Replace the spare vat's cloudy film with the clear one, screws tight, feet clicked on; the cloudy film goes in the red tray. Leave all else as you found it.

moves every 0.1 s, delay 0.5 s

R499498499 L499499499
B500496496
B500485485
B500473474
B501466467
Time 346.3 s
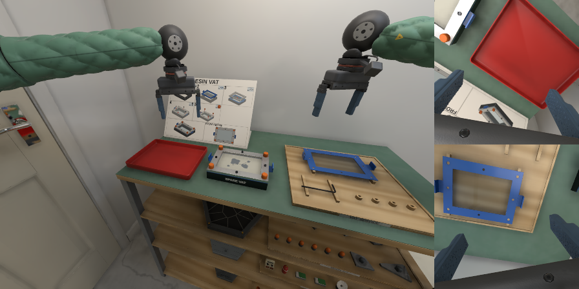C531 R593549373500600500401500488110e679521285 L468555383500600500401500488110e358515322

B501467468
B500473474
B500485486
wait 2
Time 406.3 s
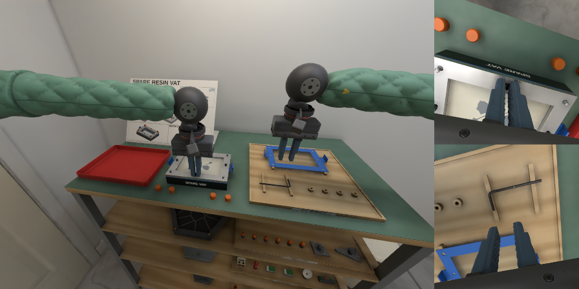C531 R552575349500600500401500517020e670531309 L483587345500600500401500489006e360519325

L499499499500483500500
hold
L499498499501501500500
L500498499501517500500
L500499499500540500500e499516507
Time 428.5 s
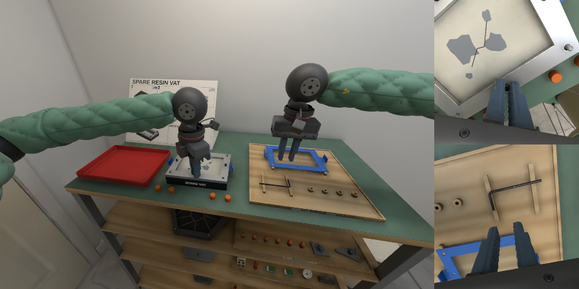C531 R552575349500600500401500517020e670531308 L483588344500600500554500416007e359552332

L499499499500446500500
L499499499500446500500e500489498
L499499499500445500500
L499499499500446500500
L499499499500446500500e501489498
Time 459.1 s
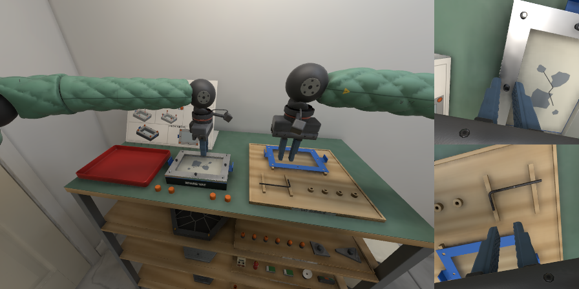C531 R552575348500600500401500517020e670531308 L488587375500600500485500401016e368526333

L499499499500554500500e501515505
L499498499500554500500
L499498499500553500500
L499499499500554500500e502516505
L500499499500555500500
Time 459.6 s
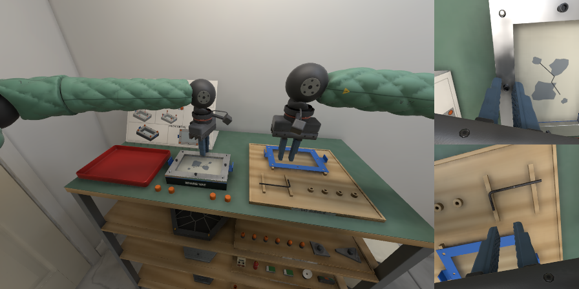C531 R552575349500600500401500517020e670531308 L488587374500600500440500420016e368530334

L500499499500553500500e501513504
L499499499500553500500
L499499499500554500500
L499499498500553500500e503512504
L499499499501553500500
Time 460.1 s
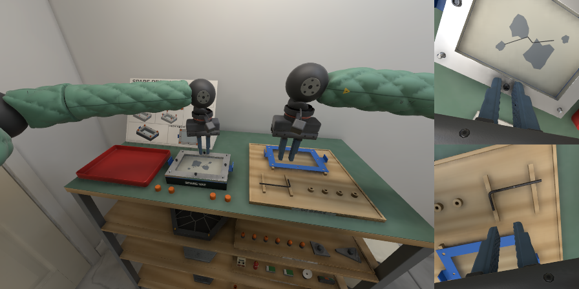C531 R552575348500600500401500517020e670530308 L488587374500600500401500510016e368536335

L500499499501554500500e501511503
L499499499500554500500
L499498499500554500500
L499499499500553500500e503510503
L500499499500554500500
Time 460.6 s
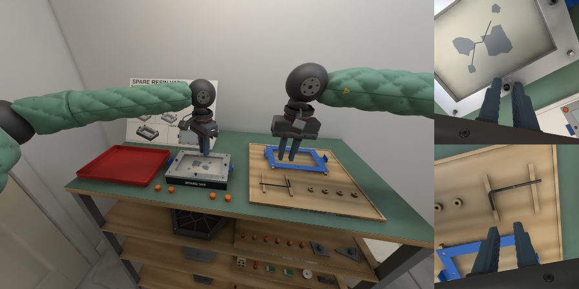C531 R552575348500600500401500517020e670530308 L488587374500600500456500590016e367542336

L500498499501553500500
L499499499501554500500e503511503
L499499499500554500500
L499499498500554500500e504509503
L499499498500553500500
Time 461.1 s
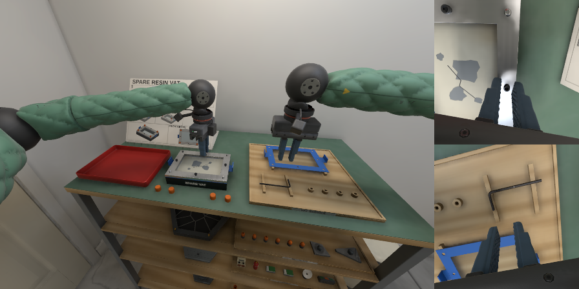C531 R552575348500600500401500517020e670530308 L488587374500600500553500585016e368546337

L499498499500553500500
L499499499500554500500e504510503
L500499499501554500500
L500498499501541500484
L499499499500520500500
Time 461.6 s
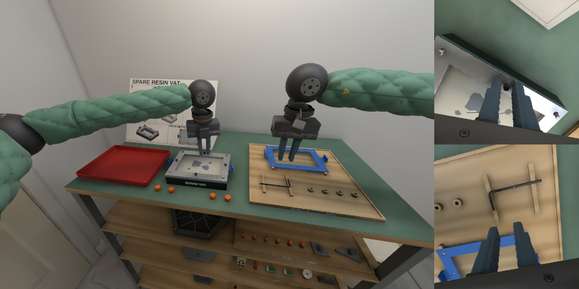C531 R552575348500600500401500517020e670531308 L488588374500600500600500499016e368551338

L499499499
hold
hold
hold
L499499499500478500500e500496500
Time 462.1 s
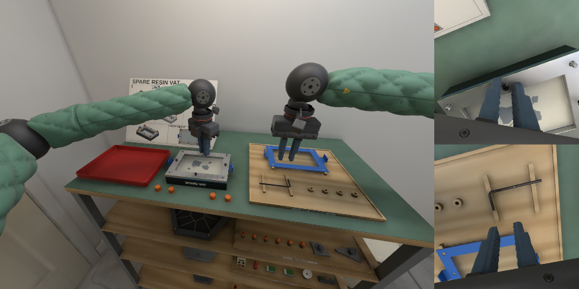C531 R552575348500600500401500517020e670530308 L488587374500600500570500428007e369554339

L499499499500455500500
L499499499500448500500
L499499499500446500500e500496500
L499499499500446500500
L499499499500447500500
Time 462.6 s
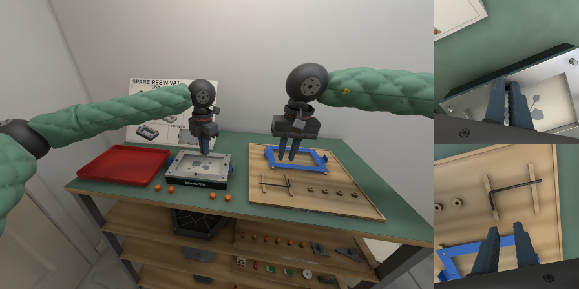C531 R552575348500600500401500517020e670530308 L488587374500600500579500438007e369553338

L499499499500447500500e501495500
L499499499500447500500
L499499499500447500500
L499499499500445500500e501493500
L499499499500446500500
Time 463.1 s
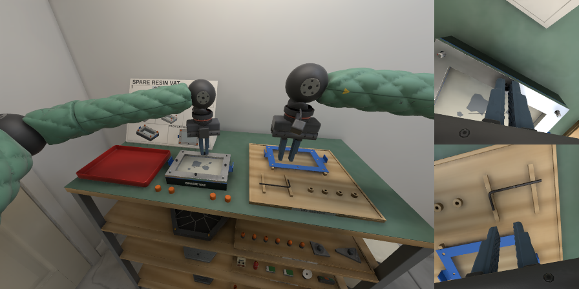C531 R552575349500600500401500517020e670531308 L488588375500600500594500534007e368550338

L499499499500447500500
L499499499500446500500e502493500
L499499499500447500500
L499499499500446500500
L499499499500445500500e503492500
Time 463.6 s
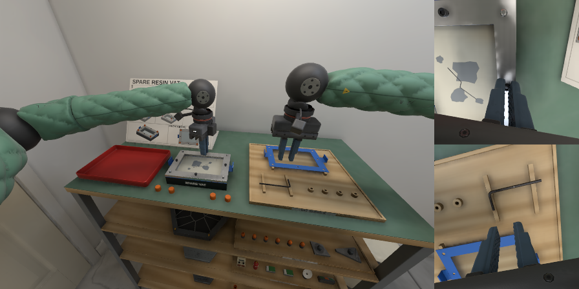C531 R552575349500600500401500517020e670531308 L488588375500600500521500598007e368545337

L499499499500445500500
L499499499500447500500
L499499499500447500500e503491500
L499499499500447500500
L499499499500446500500
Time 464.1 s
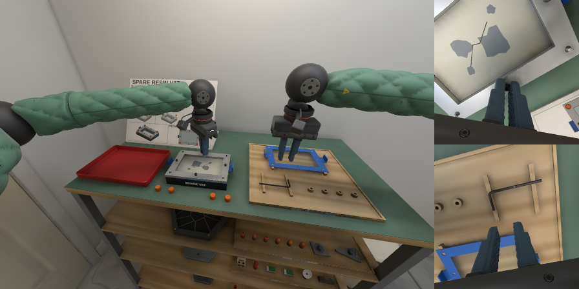C531 R552575349500600500401500517020e670531308 L488587374500600500427500569007e367540336

L499499499500446500500e504491500
L499499499500447500500
L499499499500446500500
L499499499501447500500e503490499
L499499499501448500500
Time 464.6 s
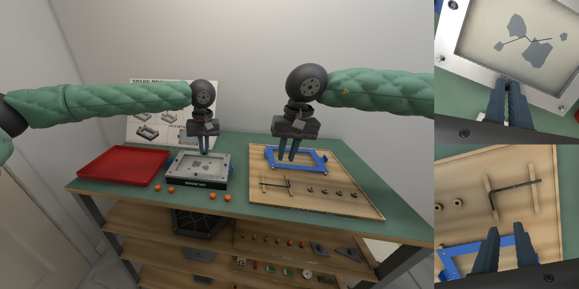C531 R552575349500600500401500517020e670531308 L488587375500600500404500474007e368534335

L499498499500462500500
L499496499500484499500
hold
hold
hold
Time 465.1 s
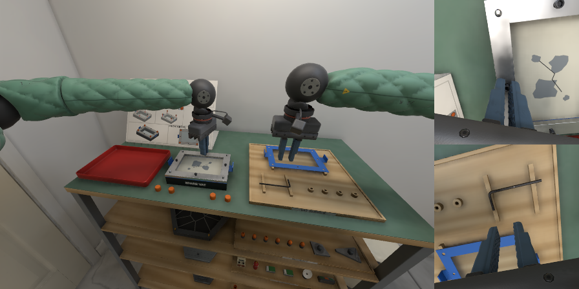C531 R552575349500600500401500517020e670531308 L488587375500600500471500404007e368527333

L501500498
L501501499500500500510
L500501499500500500509
hold
hold
L499498499
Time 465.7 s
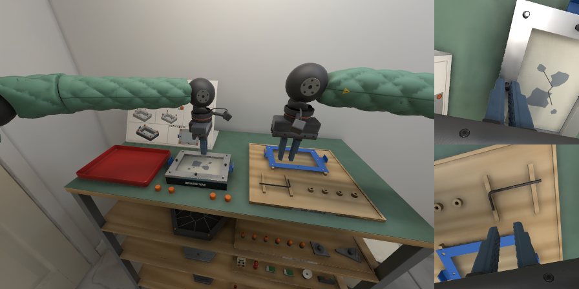C531 R552575349500600500401500517020e670531308 L488587374501600500484500401007e368526333

L499493499
L499489499500502500540
L499490497500515500540e502499501
L499493496500529500540
L498494494501540500540
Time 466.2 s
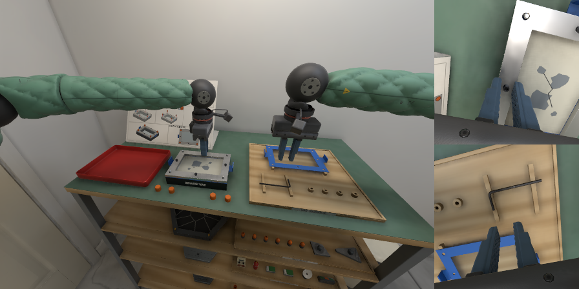C531 R552575348500600500401500517020e670531308 L488587374500600500484500401016e368527333

L498495492501546500520
L498496491500550500500e499512503
L498497491500549500500e500511503
L498498490500550500500e499514503
L498498490500550500500e499514503
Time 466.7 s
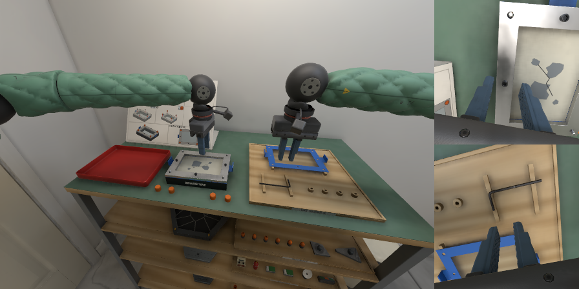C531 R552575349500600500401500517020e670531308 L488584374500600500456500410056e367527333

L498498490500550500500
L498498490500550500500
L498500490500550501500
L498499490500550500500e501513503
L498499490500550500500e500511502
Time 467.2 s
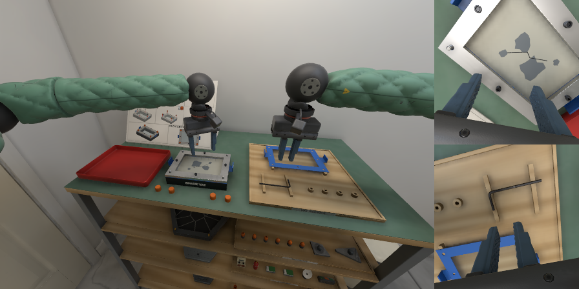C531 R552575349500600500401500517020e670531308 L487583369500600500402500482066e366533333

L497499490500549500500e500512502
L497499490500549500500e499514502
L498500491500547500500e499513502
L499500492500542500500
L499499493500533500500
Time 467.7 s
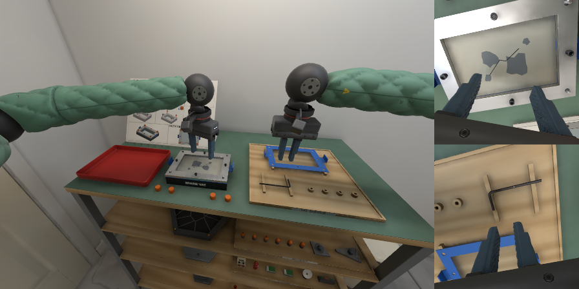C531 R552575349500600500401500517020e670531308 L486583364500600500428500569066e364539334

L499499496500519500500
L499499498
hold
hold
L499506499
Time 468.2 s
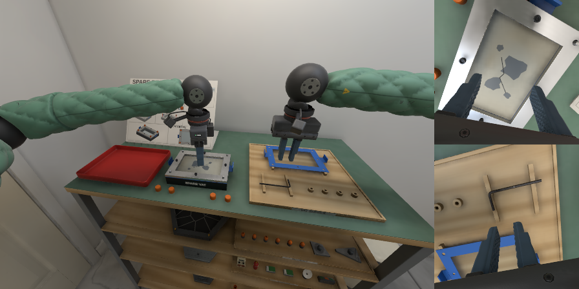C531 R552575349500600500401500517020e670531308 L486583360500600500505500600066e363544334

L499513499
L499514499
L499510499501500500515
L499505499
hold
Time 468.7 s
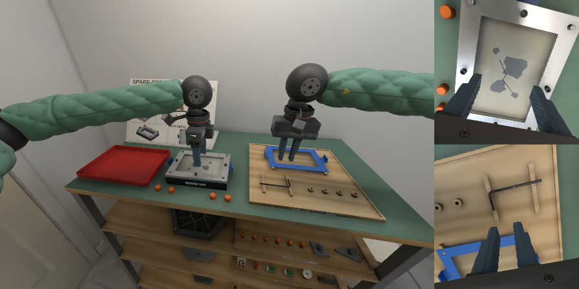C531 R552575349500600500401500517020e670531308 L486583359500600500516500599066e363545334

hold
L499500499500500500532
L499499499
L499497499
L499495499
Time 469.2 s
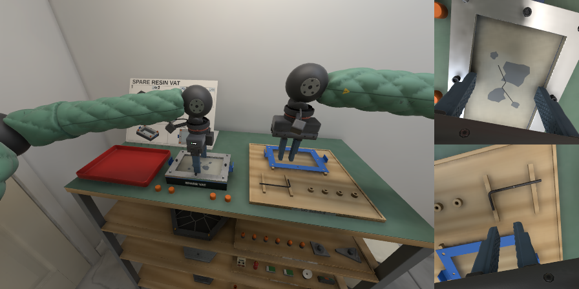C531 R552575349500600500401500517020e670531308 L485589360500600500516500599078e363548334

L499492499
hold
L500495498
hold
hold
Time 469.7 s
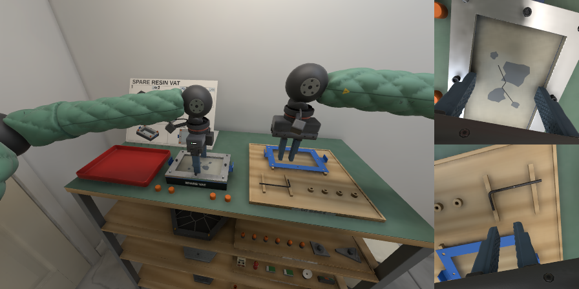C531 R552575349500600500401500517020e670531308 L485589359500600500516500599079e363548334

L499498499
L499497499
L499494499
R495499499 L499489499
R479502502 L500486499e501492500
R462505506 L497482499
R446508508e458483548 L487471501
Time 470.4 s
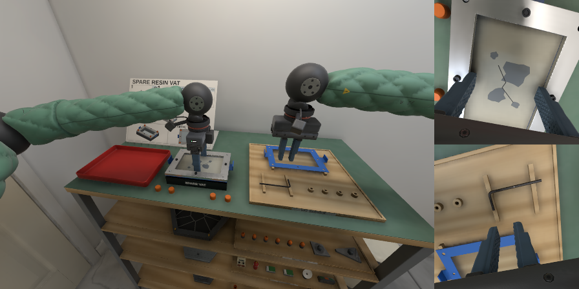C531 R552575348500600500401500517020e670531308 L485587359500600500516500599079e363547334

R441509509e451483550 L475466503
R443508508e450486546 L457473505
R451507506e456493538 L443486506
R462505504e465496528 L438494507
R473503503 L436497508
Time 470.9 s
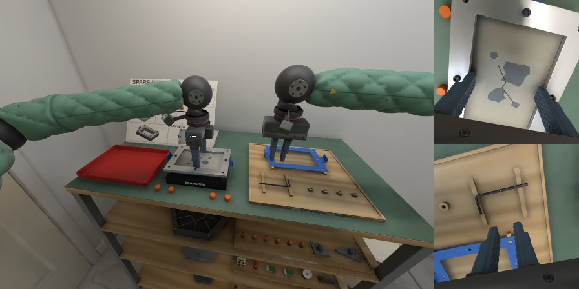C531 R540577351500600500401500517020e658525321 L484581359500600500516500599079e361542333

R487501501 L436499508
L437498508
L438497508e468510462
L437498508e472506462
L437498508
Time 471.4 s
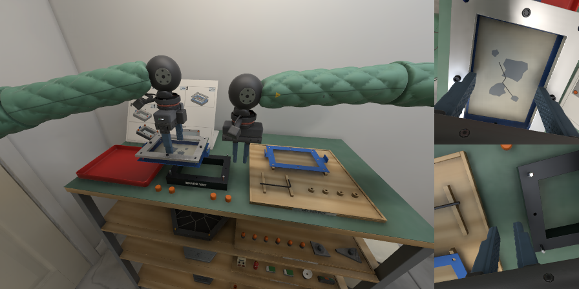C531 R515582355501600500401500517020e639519339 L458572363500600500516500599079e342543315

L439498509
L446497508
L455498506
L467498504e493503487
L477497503e496500492
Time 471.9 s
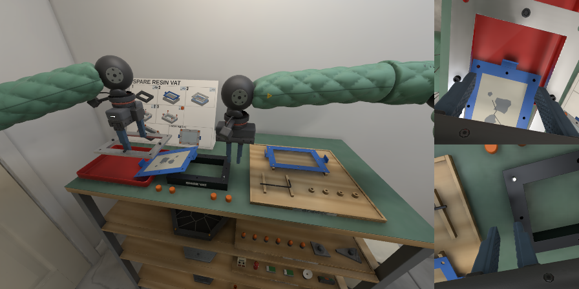C531 R513582355500600500401500517020e638519340 L423572368500600500516500599079e324548293

L489497501
hold
L502497500
hold
hold
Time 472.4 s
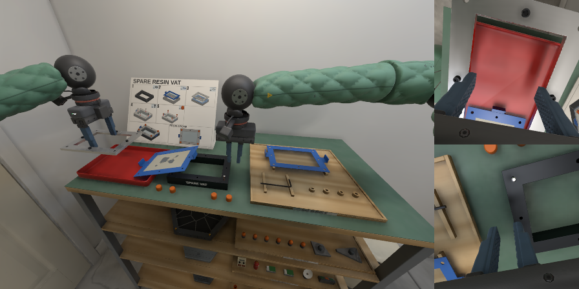C531 R513582355500600500401500517020e638519340 L398573372500600500516500599079e317551280

hold
hold
hold
hold
hold
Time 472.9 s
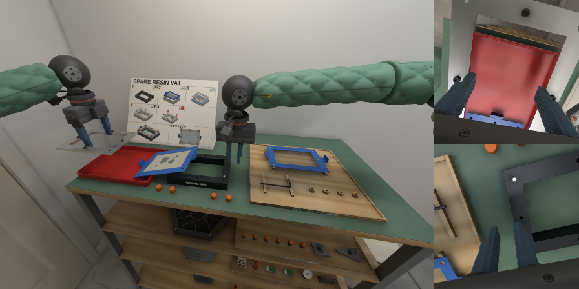C531 R513582355500600500401500517020e638519340 L396572373500600500516500599079e317550280

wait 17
R501506499500499500500
R502512499
R502515499500499500500
R502514498
R501508498
hold
hold
R501499499500500500480
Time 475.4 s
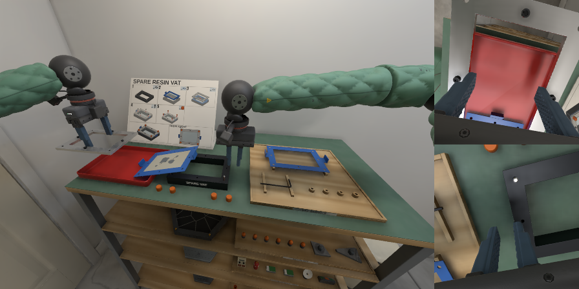C531 R514587355500600500401500516020e638522341 L396572373500600500516500599079e317550280

hold
hold
hold
hold
hold
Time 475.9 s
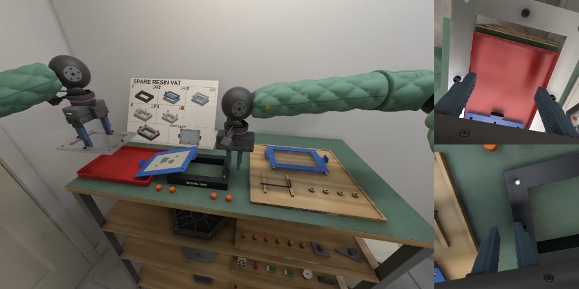C531 R514589355500600500401500516011e638523341 L396572373500600500516500599079e317550280

hold
hold
R502499499
hold
hold
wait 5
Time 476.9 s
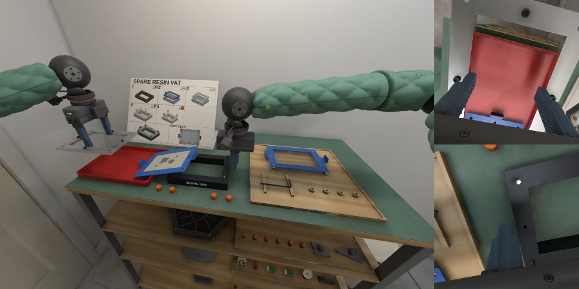C531 R514589355500600500401500516000e638523341 L396572373500600500516500599079e317550280

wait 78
R500482500499500498520e492490502
R496466501499501495500e482478504
R481461502499501492500e464471513
R466466505499501490500e446471522
R454480507499501490500e434476527
R449492508499501490500e427484529
R453499507499501492500e433490524
R460499506499501493500e442493518
R471498504500501495500e454497513
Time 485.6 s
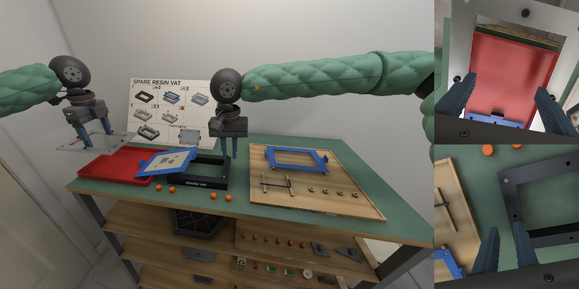C531 R506575357511599498402511517020e625511346 L396572373500600500516500599079e317550280

R478498503500500496500e465500510
R489499501e479502506
hold
hold
hold
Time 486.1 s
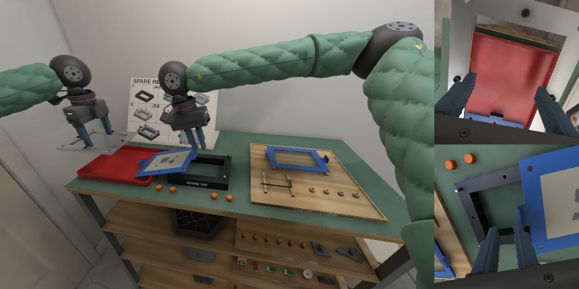C531 R483573360526596495405527518020e593503355 L397572372500600500516500599079e318550280

hold
hold
hold
hold
hold
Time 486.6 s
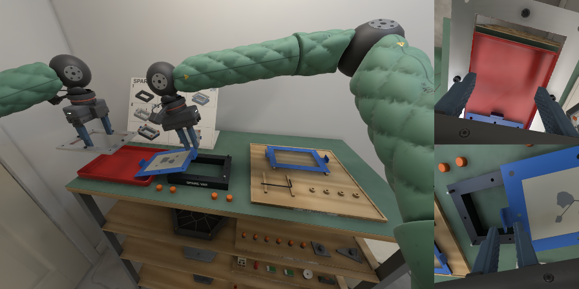C531 R480573361528596495406528518020e589502356 L397572372500600500516500599079e318550280

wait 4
R504505496500501500500
R508512493
R508513494
R505509497
R503505498
hold
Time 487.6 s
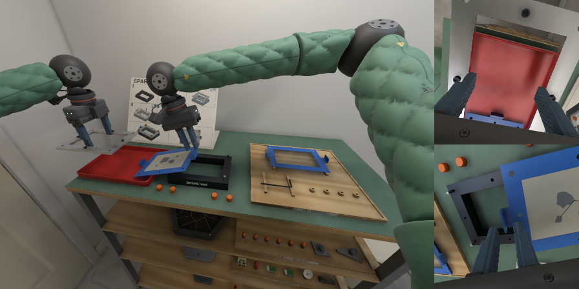C531 R480573361528596495406528518020e590503356 L397572372500600500516500599079e318550280

hold
R501498499499500500480
hold
R501499499500500500500
hold
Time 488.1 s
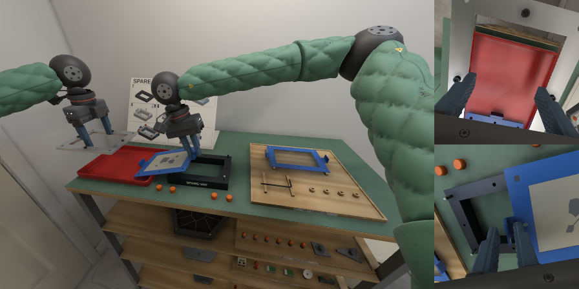C531 R482579359528596495406528519020e591505357 L397572372500600500516500599079e318550280

hold
hold
hold
R501499499501500501500
R501498500501500502500
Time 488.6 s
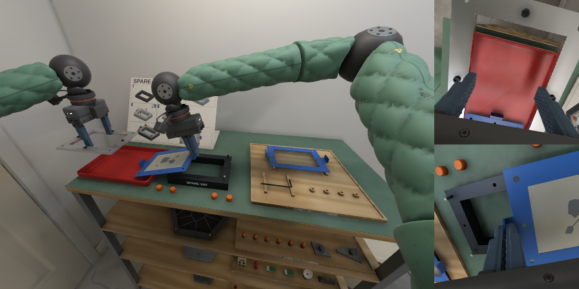C531 R482579359528596494406529519002e591505357 L397572372500600500516500599079e318550280

R501497500501500504500
R500497499501499507500
R494499500501499509500
R486500501502499511500e502510504
R474502503502499512500e493510507
R464504504502500512500e483513510
R458505506502500509500e473512512
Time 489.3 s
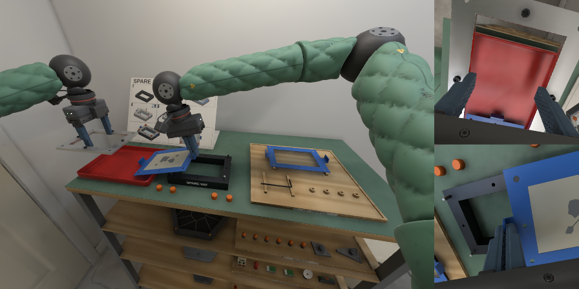C531 R482579359524597496405524519002e595506357 L397572372500600500516500599079e318550280

R456504507502499507500
R456504506
R459506505
R464508504500500501500
R474509503e470508506
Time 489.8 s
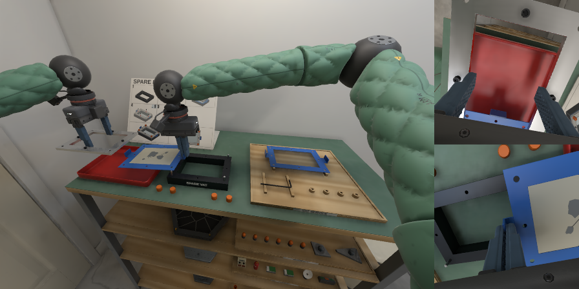C531 R469581361505600499402505518002e589510360 L397572372500600500516500599079e317550280

R484508502
R492505501
R497502500
hold
hold
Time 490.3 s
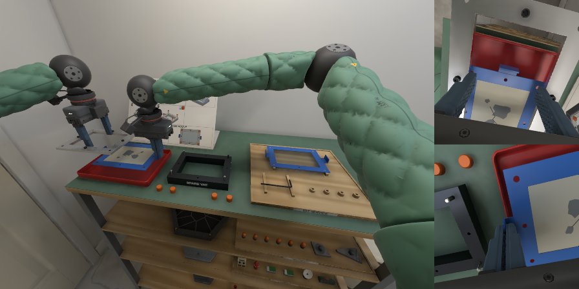C531 R447585364500600500401501517002e571514364 L397572372500600500516500599079e318550280

hold
hold
hold
hold
hold
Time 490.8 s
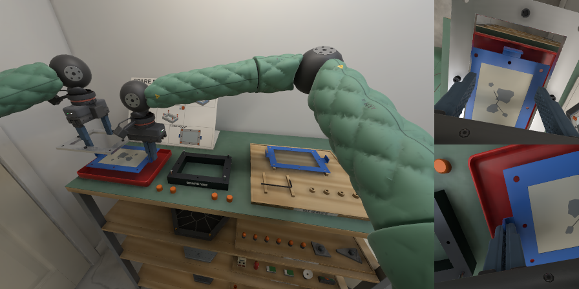C531 R443587365500600500401500517002e568514364 L397572372500600500516500599079e318550280

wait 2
R501504499
R502509499
R502513499
R502514499
R501511499
R500507499
R500503499
hold
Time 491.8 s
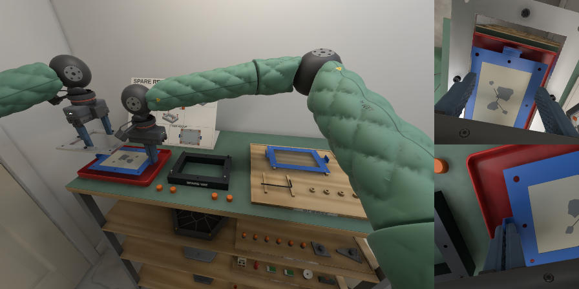C531 R443591365500600500401500517002e568516365 L397572372500600500516500599079e318550280

hold
R502499499501499500500
hold
hold
R501499499501500500510
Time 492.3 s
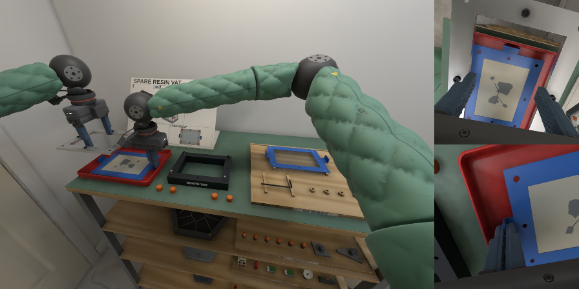C531 R443595365500600499401500517002e568519366 L397572372500600500516500599079e318550280

hold
hold
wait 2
R501489499
R502477499500500500508
R514469500e511488495
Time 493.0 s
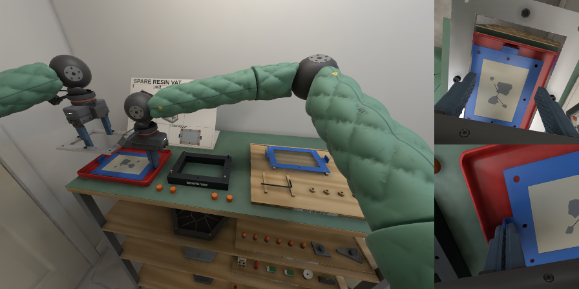C531 R443595365500600500401500517012e568519366 L397572372500600500516500599079e318550280

R532468501
R550475501
R560489501
R563497502e555507490
R562499502e555506487
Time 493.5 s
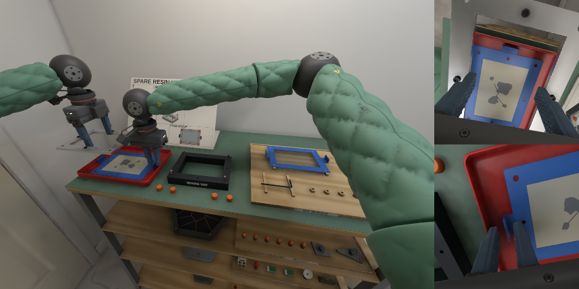C531 R444589365500600500401500516020e571515364 L397572372500600500516500599079e318550280

R563499502e556509484
R563500501e556513482
R564499502e556513478
R565498502e556514475
R565499502e554515472
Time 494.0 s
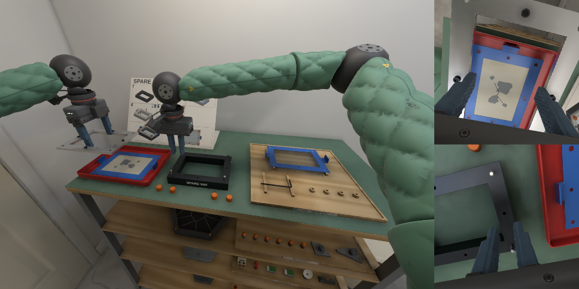C531 R472581366499600501401499516020e601513357 L397572372500600500516500599079e318550280

R563499501e551516470
R563499501500501499500e551517467
R565499502e548519465
R563499502e544519464
R563499502e542521462
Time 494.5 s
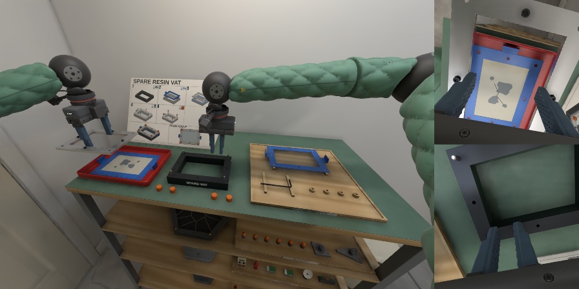C531 R507582367499600500401499516020e634519343 L397572372500600500516500599079e317550280

R564498502e540520459
R562498502e535520460
R563499502e533522459
R563500502e529523460
R562499501e525521461
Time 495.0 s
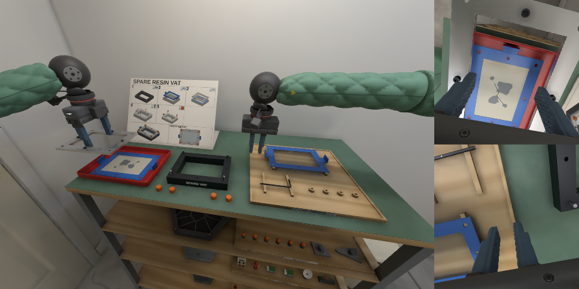C531 R541582369500600501402500517020e662529321 L396572373500600500516500599079e317550280

R561498502e522520462
R555499502e517518468
R548501501e513515473
R535504501
R523507501
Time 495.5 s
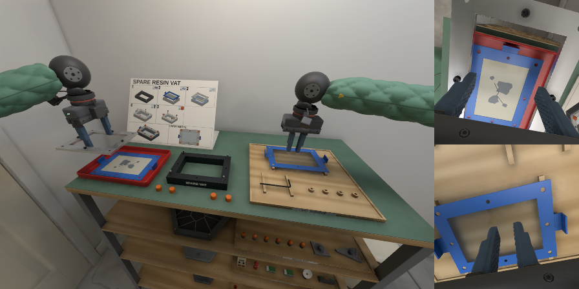C531 R575582370500600500401499517020e680541296 L396572373500600500516500599079e317550280

R511506500
hold
R500498499
hold
hold
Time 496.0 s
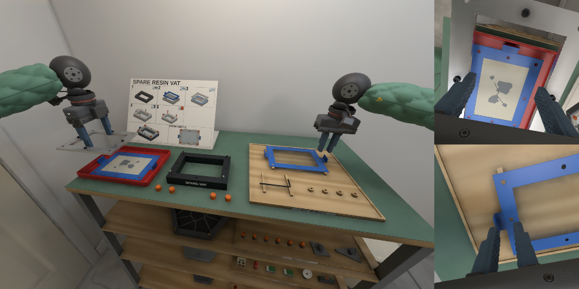C531 R600583372500600500402500517020e687550281 L396572373500600500516500599079e316550281

hold
hold
R498498499
hold
hold
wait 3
